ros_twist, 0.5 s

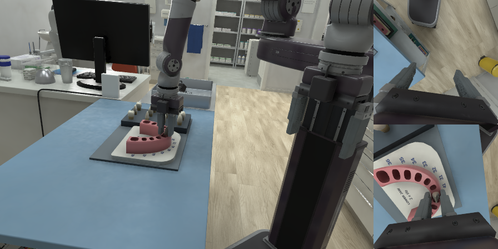R 460 -237 77, -1 0 -100, -60 80 1, 24. L 419 230 250, 0 0 -100, 0 100 0, 94. Base. Camera 873 443 439, -54 -75 -39, -82 56 8

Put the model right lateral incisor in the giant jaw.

right_twist: {linear: {x: -0.002, y: -0.022, z: 0.066}, angular: {x: 0.00, y: -0.02, z: 0.04}}
right_gripper: {position: 0.027}
left_twist: {linear: {x: 0.000, y: 0.000, z: 0.000}, angular: {x: 0.00, y: 0.00, z: 0.00}}
left_gripper: {position: 0.094}
cmd_vel: {linear: {x: 0.000, y: 0.000}, angular: {z: 0.000}}
